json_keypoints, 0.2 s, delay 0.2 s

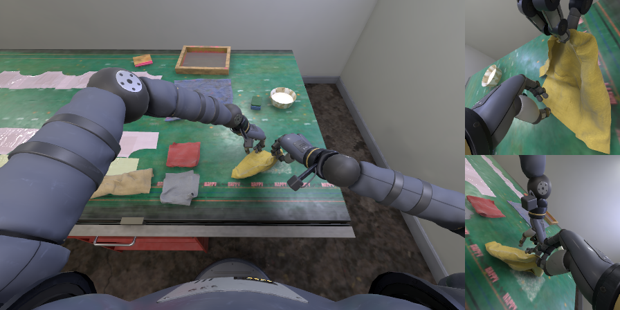R 478 -149 992, 32 17 -93, 82 43 37, 0, tips 17 40 123, 25 55 125, 6 54 125, -11 43 56, -22 42 51. L 572 -78 891, -4 8 -100, -39 92 9, 20, tips 15 -29 125, 24 -64 125, 6 -65 125, -10 -40 66, -21 -39 59. Base. Head 0 55. Camera 122 0 1500, 57 0 -82, 0 -100 0
{"right": {"points": [439.2, -169.3, 1103.8, 469.9, -153.1, 988.5, 486.3, -144.4, 995.8], "thumb": [16.5, 40.4, 122.9], "index": [24.6, 55.1, 124.8], "middle": [5.7, 53.7, 124.9], "ring": [-10.6, 43.1, 56.1], "little": [-22.1, 41.9, 51.0]}, "left": {"points": [576.0, -88.4, 1010.3, 563.8, -60.1, 892.7, 579.3, -96.8, 889.0], "thumb": [14.9, -29.4, 124.8], "index": [23.9, -64.3, 125.3], "middle": [6.1, -64.6, 125.2], "ring": [-9.8, -40.1, 66.1], "little": [-21.4, -39.0, 59.4]}, "base": [0.0, 0.0, 0.000], "head": [0.001, 0.960]}

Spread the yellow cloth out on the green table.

{"right": {"points": [439.2, -169.5, 1103.8, 469.9, -153.2, 988.5, 486.4, -144.5, 995.8], "thumb": [17.0, 57.3, 115.8], "index": [22.0, 45.2, 120.9], "middle": [5.3, 45.0, 120.5], "ring": [-10.8, 43.3, 56.0], "little": [-21.7, 41.9, 51.0]}, "left": {"points": [581.1, -99.0, 991.0, 565.4, -72.5, 873.3, 586.1, -107.0, 869.7], "thumb": [14.9, -29.1, 124.9], "index": [23.9, -64.4, 125.3], "middle": [6.1, -64.8, 125.3], "ring": [-9.8, -40.1, 66.3], "little": [-20.9, -39.0, 58.6]}}
